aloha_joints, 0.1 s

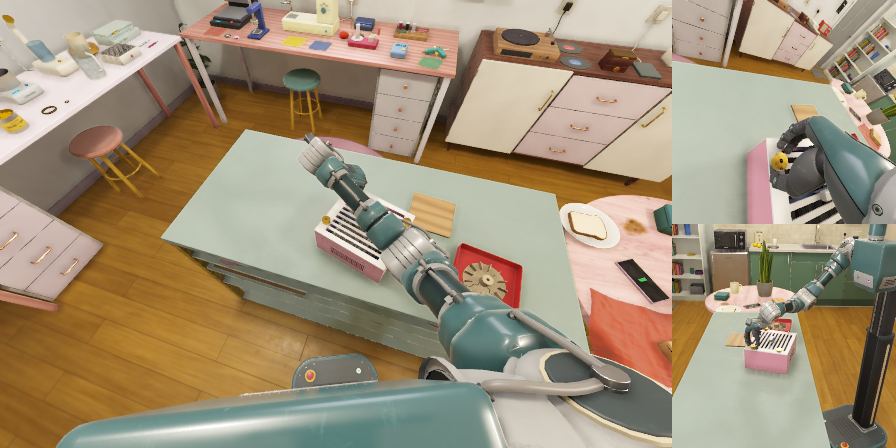R joints 42 4 -40 68 -9 -107 97, 620 -91 133, 1 1 -100, 33 -94 -1, 34, tips 15 22 125, 24 71 125, 6 71 126, -10 40 64, -21 39 59. Torso joints 832. Base. Head -5 58. Camera 123 -8 738, 53 -4 -85, -9 -100 0
[0.741, 0.064, -0.692, 1.184, -0.151, -1.865, 1.690, 0.36, 0.015, 0.022, 0.125, 0.024, 0.071, 0.125, 0.006, 0.071, 0.126, -0.010, 0.040, 0.064, -0.021, 0.039, 0.059, 0.832, 0.000, 0.000, 0.000, -0.086, 1.012]

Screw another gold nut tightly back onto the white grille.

[0.733, 0.081, -0.702, 1.214, -0.140, -1.847, 1.653, 0.35, 0.015, 0.023, 0.124, 0.024, 0.071, 0.125, 0.006, 0.071, 0.126, -0.010, 0.040, 0.066, -0.021, 0.039, 0.060, 0.832, 0.000, 0.000, 0.000, -0.084, 1.009]
